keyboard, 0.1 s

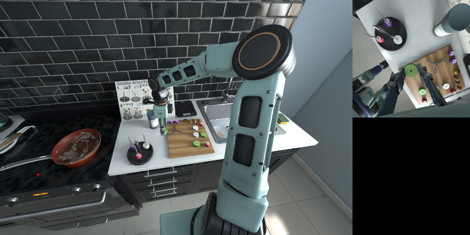R -70 505 468, 0 100 0, 6 0 100, 39. Base. Camera 670, 0 67 74, 100 0 0

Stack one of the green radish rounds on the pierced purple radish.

> a28 r4 s5 x4
